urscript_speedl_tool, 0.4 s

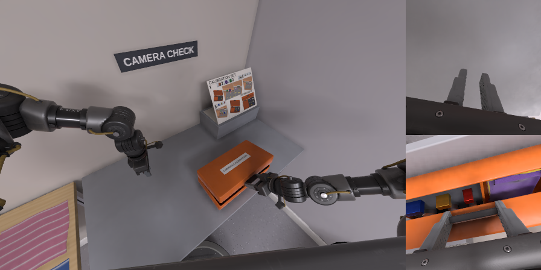R 252 656 312, -38 76 53, -82 -1 -58, 70. L -248 556 307, 0 100 0, 35 0 -94, 22. Base. Head -5 46. Camera 779, 0 72 69, 100 0 0

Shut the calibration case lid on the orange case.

speedl(in_tool([0.043, 0.000, 0.030, 0.01, -0.08, 0.00]), a=5) # right
rq_move(100) # right
speedl(in_tool([0.000, 0.000, 0.000, 0.00, 0.00, 0.00]), a=5) # left
rq_move(203) # left
set_base([0.000, 0.000, 0.000])
set_head([0.00, 0.00])
